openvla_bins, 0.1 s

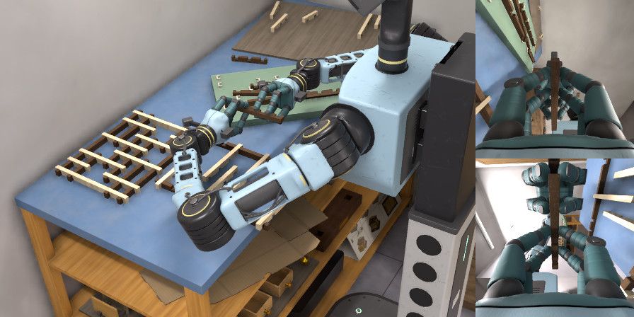R 66 -116 1729, -57 51 -64, 7 81 58, 6, tips 19 -11 130, 19 11 131, -19 11 131, -19 -11 131. L 2 -128 1753, 56 -52 64, -7 -81 -59, 7, tips 19 12 131, 19 -12 131, -19 -12 131, -19 12 131. Base. Camera 1911, -6 -80 -60

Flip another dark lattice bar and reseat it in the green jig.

128 128 128 128 128 128 0 128 128 128 128 128 128 128 128 128 128 128 128 128 128 128 128 128 128 34 128 130 128 128 126 128 128 126 128 128 130 128 128 128 128
